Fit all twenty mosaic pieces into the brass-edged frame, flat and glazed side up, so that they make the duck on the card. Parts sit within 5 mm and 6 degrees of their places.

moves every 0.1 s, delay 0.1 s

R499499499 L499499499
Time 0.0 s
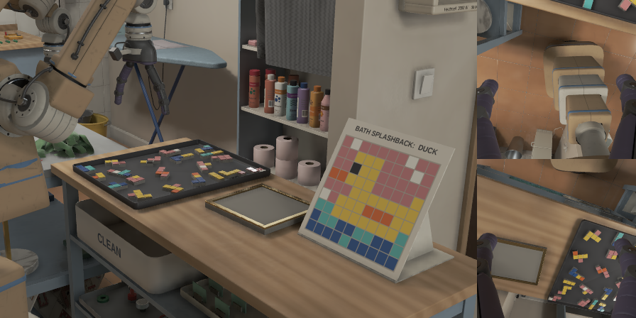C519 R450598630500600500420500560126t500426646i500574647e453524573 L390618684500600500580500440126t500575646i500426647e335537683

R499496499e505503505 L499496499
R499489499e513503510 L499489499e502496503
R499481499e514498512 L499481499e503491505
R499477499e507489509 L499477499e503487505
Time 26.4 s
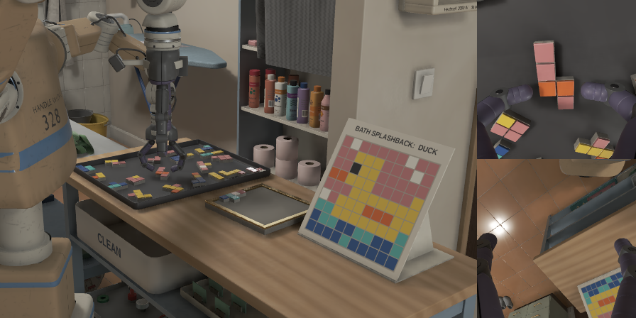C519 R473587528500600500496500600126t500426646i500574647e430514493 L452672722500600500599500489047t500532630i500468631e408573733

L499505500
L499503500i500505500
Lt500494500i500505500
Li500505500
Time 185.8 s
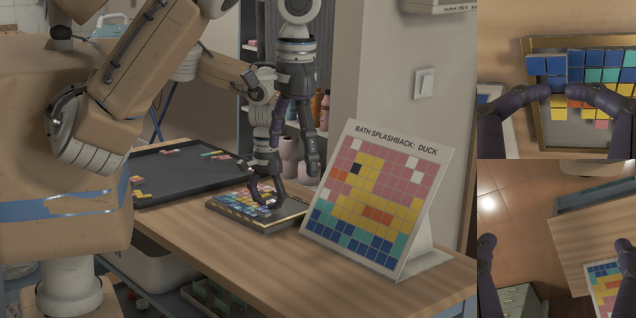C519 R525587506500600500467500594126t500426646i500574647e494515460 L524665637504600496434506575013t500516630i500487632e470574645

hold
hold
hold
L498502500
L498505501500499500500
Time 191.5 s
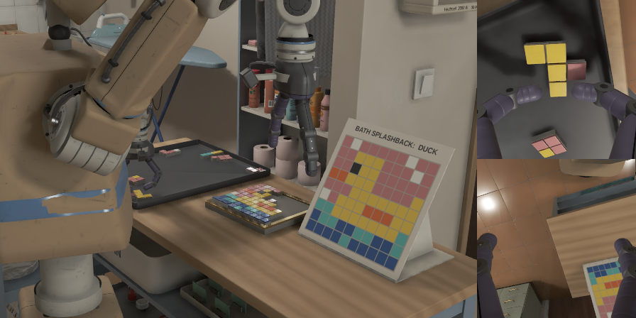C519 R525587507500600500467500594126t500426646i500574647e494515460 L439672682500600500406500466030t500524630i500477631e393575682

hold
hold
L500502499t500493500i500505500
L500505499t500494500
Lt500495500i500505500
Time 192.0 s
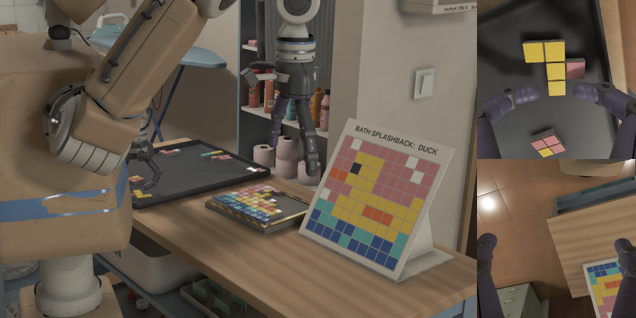C519 R525587507500600500467500594126t500426646i500574647e494515460 L439672683500600500406500466029t500523630i500477631e393575682

L499500499t500498500i500505500
Lt500498500i500505500
Lt500498500i500505500
Lt500497500i500505500
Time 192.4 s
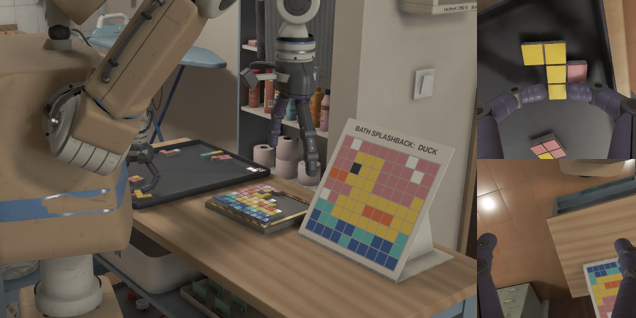C519 R525587507500600500467500594126t500426646i500574647e494515460 L439674683500600500406500466017t500518630i500483631e393575682

Lt500496500i500505500
Lt500500499i500503498
Lt500498497i500505496
hold
Lt500496498i500506497
L503498498
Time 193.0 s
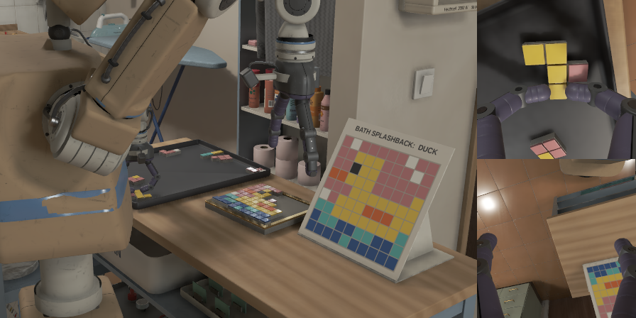C519 R525587507500600500467500594126t500426646i500574647e494515460 L439674683500600500406500466014t500517629i500487630e393575682

L509497499t500495498i500507497
L515498500t500494498i500508497
L518498499
L515498499
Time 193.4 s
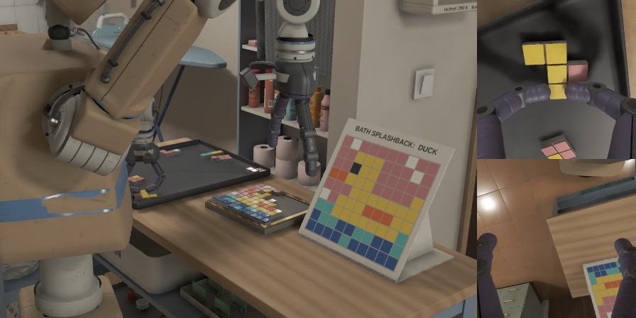C519 R525587507500600500467500594126t500426646i500574647e494515460 L444674683500600500406500466013t500516630i500487631e397575683

L510499499
hold
hold
L500499499
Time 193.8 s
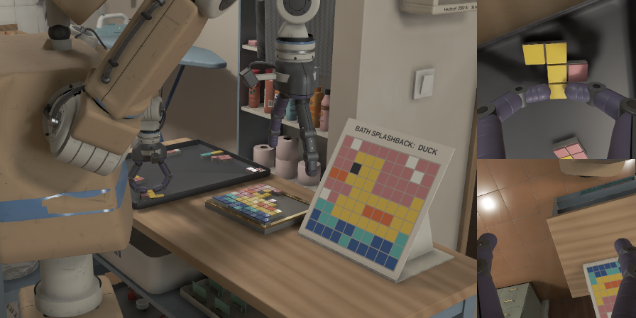C519 R525587507500600500467500594126t500426646i500574647e494515460 L447673683500600500406500466013t500516630i500487631e402575683

hold
Lt500496498i500507497
Lt500499499i500502499
Lt500501500i500499500
Lt500503500i500496500
Lt500505500i500494500
Lt500505500i500494500
L499498499t500502500
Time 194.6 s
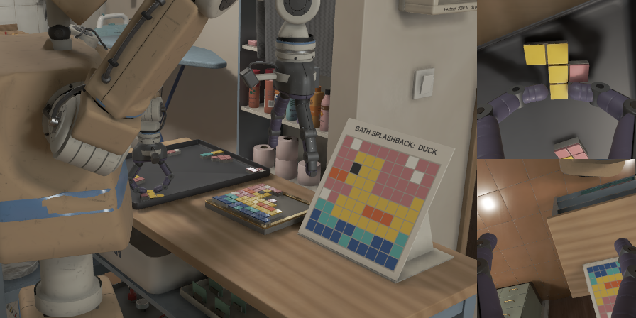C519 R525587507500600500467500594126t500426646i500574647e494515460 L447674683500600500406500466021t500520630i500483631e402575683

hold
L499497499t500499500
L499490499
L500485499
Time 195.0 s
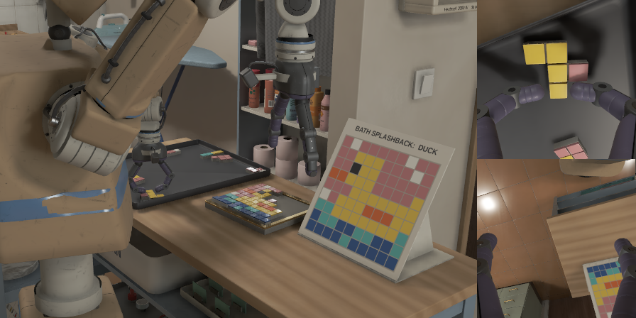C519 R525587507500600500467500594126t500426646i500574647e494515460 L447673683500600500406500466025t500521630i500480631e402575683

L499489499
L499495499
hold
hold
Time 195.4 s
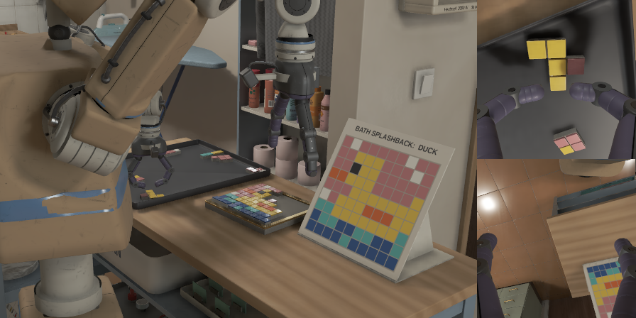C519 R525587507500600500467500594126t500426646i500574647e494515460 L447670683500600500406500466024t500521630i500480631e400574683

L500497498t500511500i500489500
hold
L499497498
L499497497500502500500
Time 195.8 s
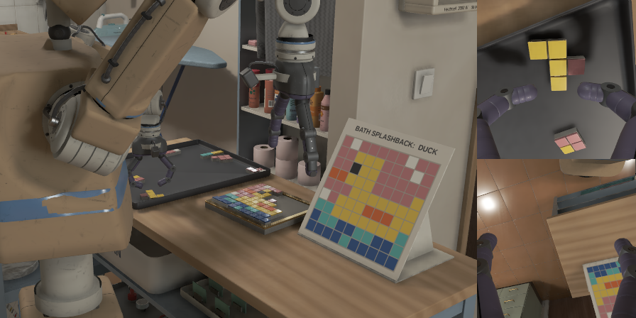C519 R525587507500600500467500594126t500426646i500574647e494515460 L447669683500600500406500466042t500530630i500471631e401574683

L499497496500514500500
L498497496500528500500
L498498496500535500500e502497501
L499498496500536500500e503496500
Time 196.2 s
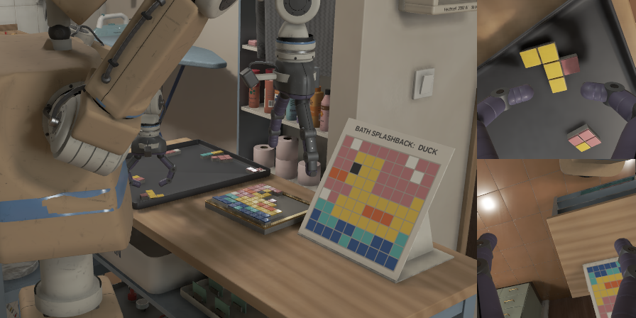C519 R525587507500600500467500594126t500426646i500574647e494515460 L447669682500600500400500494046t500532630i500469631e400574683

L499498496501537500500
L499498496501537500500
L499498497500537500500
L499498497500538500500
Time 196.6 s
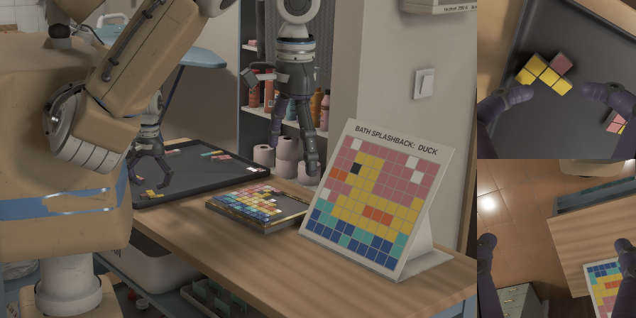C519 R525587507500600500467500594126t500426646i500574647e494514460 L447668680500600500413500549046t500532630i500469631e400573683

L499499496500537500500
L499499496500537500500
L499498496500537500500
L499498496500538500500
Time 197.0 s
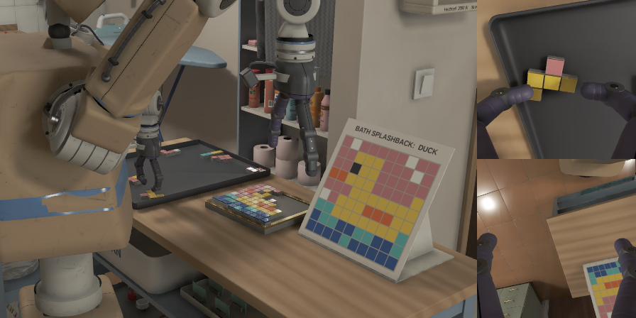C519 R525587507500600500467500594126t500426646i500574647e494514460 L447669679500600500453500588046t500532630i500469631e400573683

L499499496500538500500
L499500496500537500500e503497501
L499500497501538500500e502496501
L499500497501537500500
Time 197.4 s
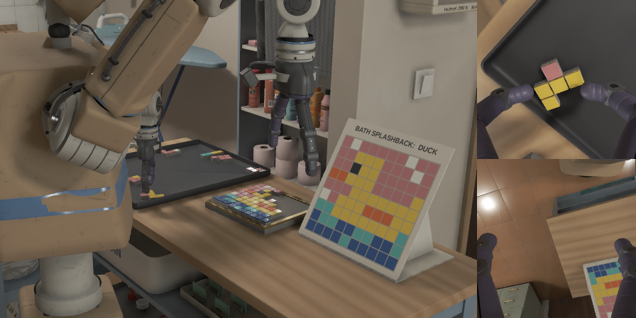C519 R525587507500600500467500594126t500426646i500574647e494514460 L447669678500600500509500600046t500532630i500469631e400573683

L499500497500538500500
L499500497500538500500
L499501497500537500500
L499501498500537500500
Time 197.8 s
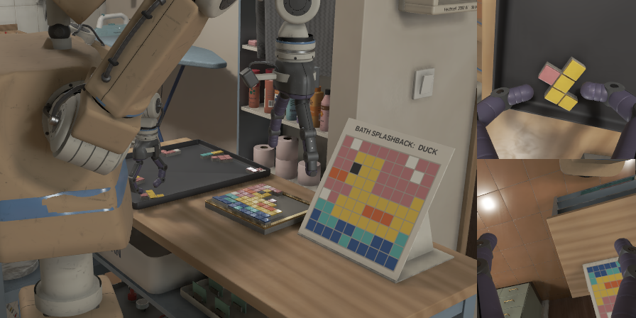C519 R525587507500600500467500594126t500426646i500574647e494515460 L446670677500600500562500578046t500532630i500469631e401573683

L499501499500537500500
L500501499500535500500
L500501498500521500500
L499501498
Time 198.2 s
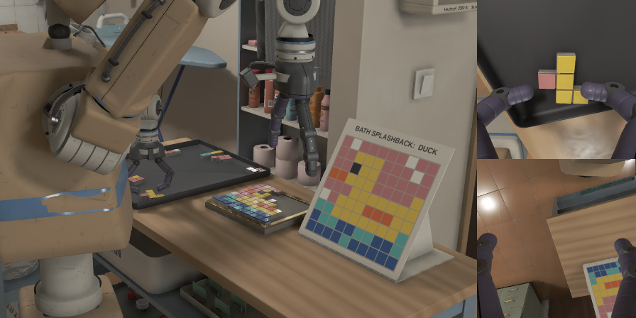C519 R525587507500600500467500594126t500426646i500574647e494515460 L446671677500600500593500536046t500532630i500469631e401573683

L499500499
hold
hold
L499502499t500496500i500505500
L499505499501501499500
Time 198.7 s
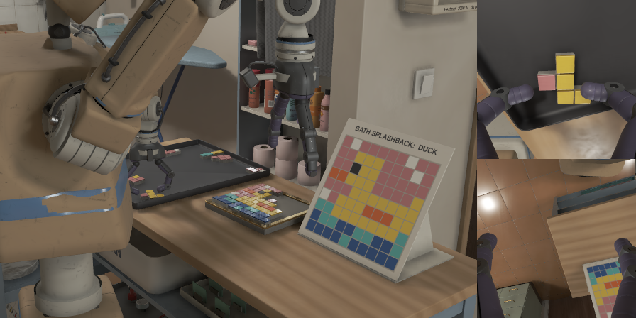C519 R525587507500600500467500594126t500426646i500574647e494515460 L446672677500600500594500535046t500532630i500469631e401573683

L499504499i500505500
L499500499500500500500t500494500i500505500
Li500505500
Li500505500
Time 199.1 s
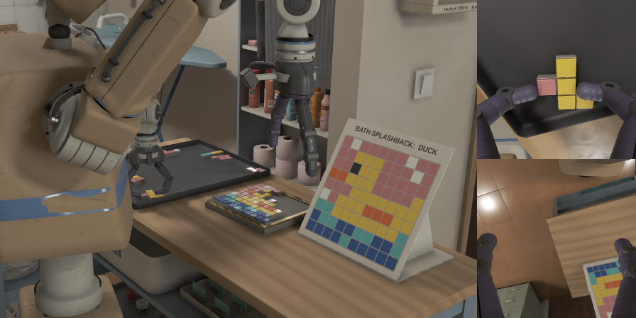C519 R525587507500600500467500594126t500426646i500574647e494515460 L446674677500600500594500534036t500527630i500475631e402574683

Lt500501499i500503498
Lt500499498i500506497
hold
Lt500496499i500506499
Li500506498
Lt500495499i500507498
L499496499t500494498i500509497
L499493499500499500500
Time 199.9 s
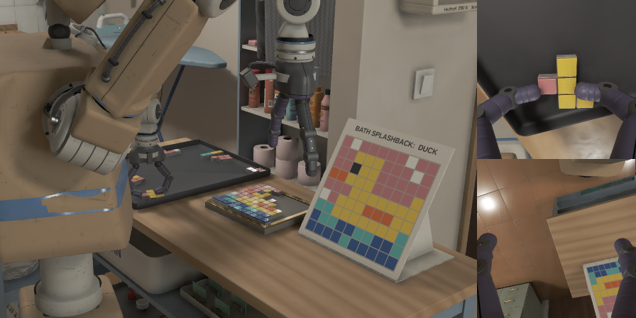C519 R525587507500600500467500594126t500426646i500574647e494515460 L446673677500600500594500534033t500526630i500477630e402574683

L500487499500496500500
L500481499500491500500
L501476499500479500500
L503475500500468500500
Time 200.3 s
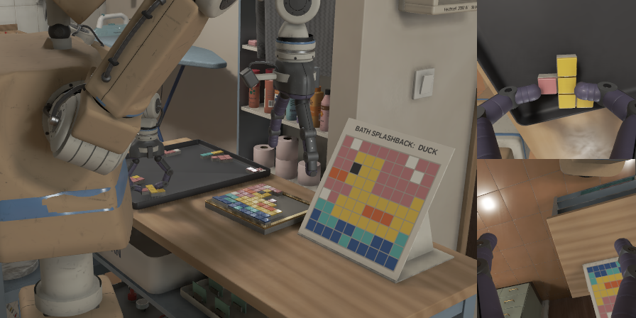C519 R525587507500600500467500594126t500426646i500574647e494515460 L446669677500600500591500540032t500526630i500477631e400573683

L509477503500464500500
L516482505500463501500
L521489506500463501500
L523494508500463500500
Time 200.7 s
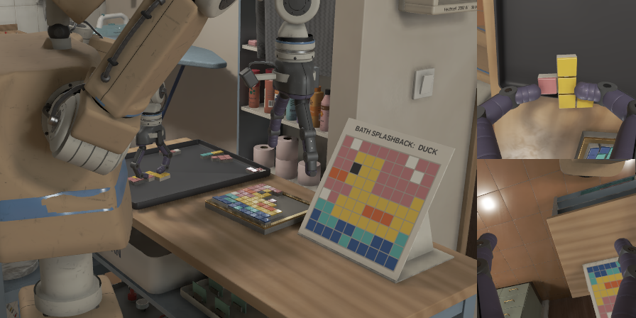C519 R525587507500600500467500594126t500426646i500574647e494515460 L451659679501600500559500581032t500526630i500477631e401571683

L524497508500463500500e525494501
L524498508500463500500e527495499
L524498508501463500500e526498499
L524498508501462500500e526499498
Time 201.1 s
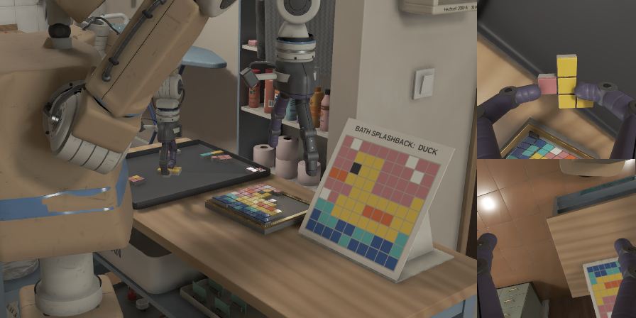C519 R525587507500600500467500594126t500426646i500574647e494514460 L461658683500600500507500600032t500526630i500477631e412569683

L524498508500463499500e525499496
L524498508500463499500
L524498508501464500500
L523498508501466500500e528498492
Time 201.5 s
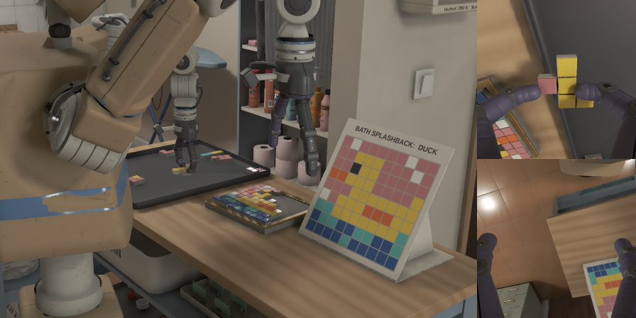C519 R525587507500600500467500594126t500426646i500574647e494514460 L472658687500600499451501587032t500526630i500477631e423569681

L519496506501478499500e522497492
L515495505501490499500e518497493
L509495502500497500500e514499496
L504495501e509498497
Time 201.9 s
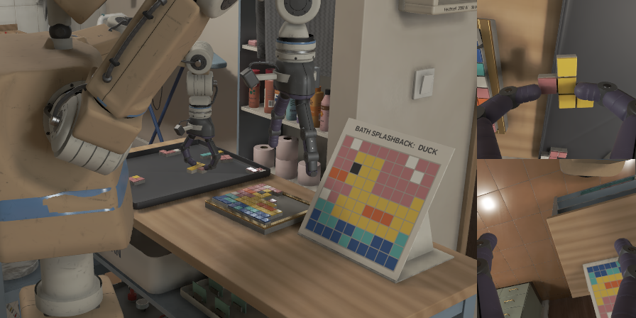C519 R525587507500600500467500594126t500426646i500574647e494514460 L481658690500600500424500565032t500526630i500477631e433568678

L501496500e505500498
Le503502499
hold
hold
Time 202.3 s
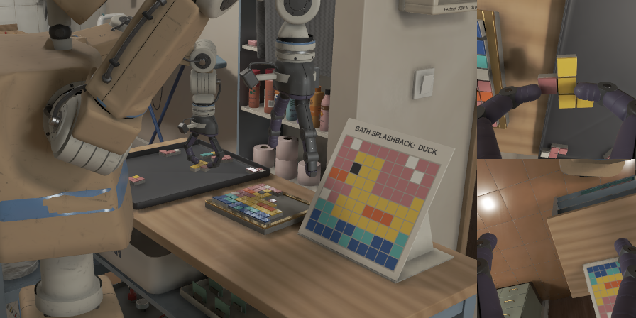C519 R525587507500600500467500594126t500426646i500574647e494515460 L483657691500600500424500565032t500526630i500477631e434568678

hold
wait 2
L498499498
hold
hold
